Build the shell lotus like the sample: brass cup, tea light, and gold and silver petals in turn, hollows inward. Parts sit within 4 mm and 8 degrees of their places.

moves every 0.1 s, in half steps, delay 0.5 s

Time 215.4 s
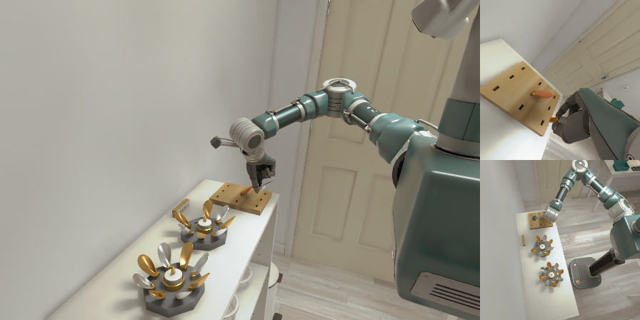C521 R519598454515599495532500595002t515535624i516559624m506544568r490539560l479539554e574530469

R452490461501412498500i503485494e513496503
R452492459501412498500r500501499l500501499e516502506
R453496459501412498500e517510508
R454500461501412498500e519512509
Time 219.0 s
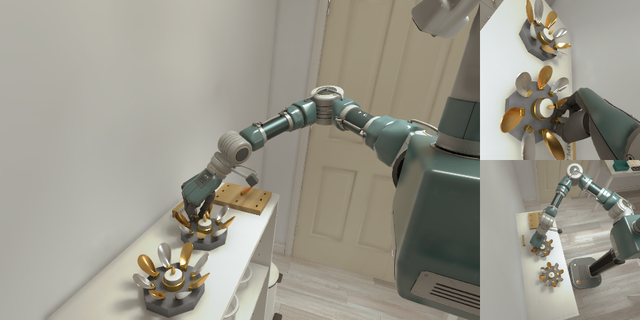C521 R475611425485595528427508432002t517535624i517559625m506545563r490543556l478542551e567536467

hold
hold
Rt501508498i501493498
Rt500501500i500499500
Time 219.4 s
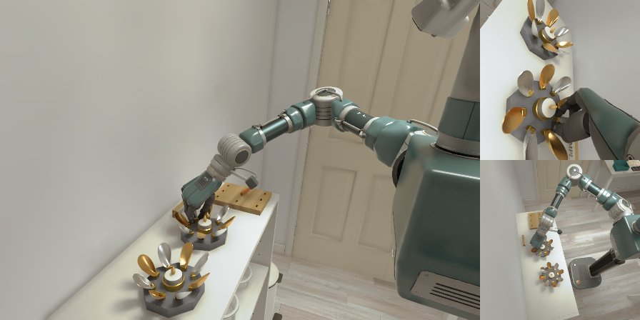C521 R475612425485595528427508432002t517535624i517559625m506545563r490543556l478542551e566537467

Rt500499500i500501500
Rt500499500i500502500
Rt500499500i500502500
hold
Rt501500499
Ri500502500
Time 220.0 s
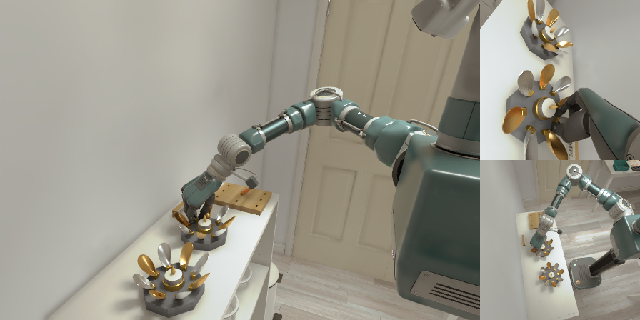C521 R475612425485595528427508432003t516534624i517559625m506545563r490543556l478542551e566537467

hold
hold
R501498496i499502500
hold
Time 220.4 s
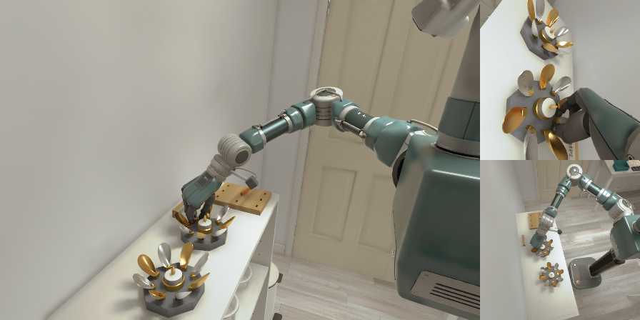C521 R475612425485595528427508432006t516532625i517560625m506545563r490543556l478542551e566537467

R502496493
R506494490t498498501i498503501m500498511r500497510l501498508
R505490488t498502500i499500500
R505484488t499506499i500495499m500499506r500499506l501499505e502490499
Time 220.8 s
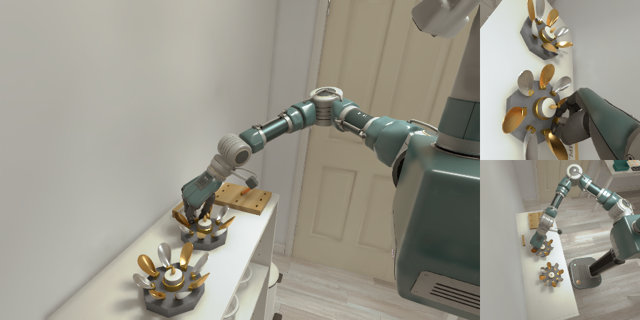C521 R475612425485595528427508432006t517532624i517561625m506545563r490543556l478542551e566537467

R508476490t499499500i500500501m500500502r500500502l500499502e504484499
R508472490i500502501m500501502r500500502l500500502
R508466492r500500502l500500502
R508456490l500500501
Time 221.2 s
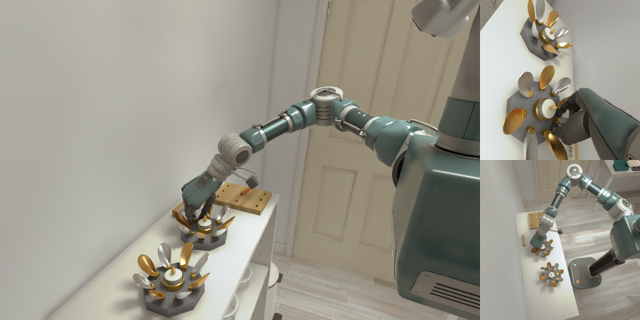C521 R475612424485595528427508432006t517532624i516562624m506545563r490543556l478541551e567537467

R508454490t500499500
R508464490
R506478492
R503490495
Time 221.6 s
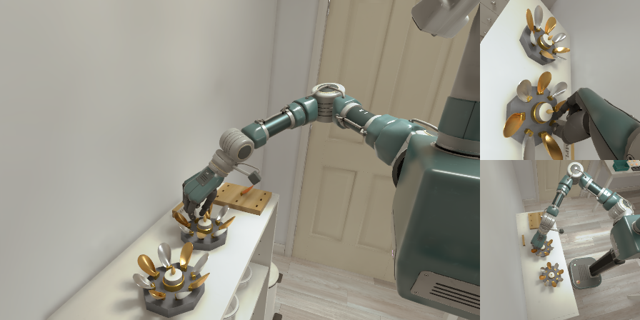C521 R477607422485595528427508432005t515533624i515562626m506543573r490540565l479539559e567534467

hold
hold
R502482499498502499500t500494500i499505500
R505464505493508498500t500488500i499511500
